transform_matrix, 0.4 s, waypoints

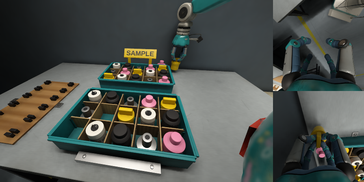R 468 -593 83, 1 -3 -100, 12 99 -3, 13, tips 0 -13 123, 15 0 123, 0 14 123, -14 0 122. L 391 365 198, 1 0 -100, -50 -87 0, 56, tips 0 35 123, 35 0 123, 0 -34 123, -35 0 123. Base. Head -37 37. Camera 146 -53 284, 64 -48 -60, -60 -80 0
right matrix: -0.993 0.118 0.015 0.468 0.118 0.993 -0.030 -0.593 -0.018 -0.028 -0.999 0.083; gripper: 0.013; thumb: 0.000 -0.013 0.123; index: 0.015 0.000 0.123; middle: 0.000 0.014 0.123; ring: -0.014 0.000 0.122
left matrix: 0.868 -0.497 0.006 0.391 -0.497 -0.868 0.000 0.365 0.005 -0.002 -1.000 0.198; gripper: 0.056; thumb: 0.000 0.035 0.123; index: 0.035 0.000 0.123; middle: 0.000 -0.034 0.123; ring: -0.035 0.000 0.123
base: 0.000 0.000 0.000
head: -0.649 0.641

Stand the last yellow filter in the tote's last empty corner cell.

right matrix: -0.993 0.113 0.017 0.459 0.112 0.993 -0.030 -0.533 -0.020 -0.028 -0.999 0.151; gripper: 0.000; thumb: 0.000 0.000 0.115; index: -0.004 0.000 0.112; middle: 0.000 -0.006 0.112; ring: 0.002 0.000 0.113
left matrix: 0.868 -0.497 0.006 0.391 -0.497 -0.868 -0.001 0.365 0.006 -0.003 -1.000 0.198; index: 0.034 0.000 0.123
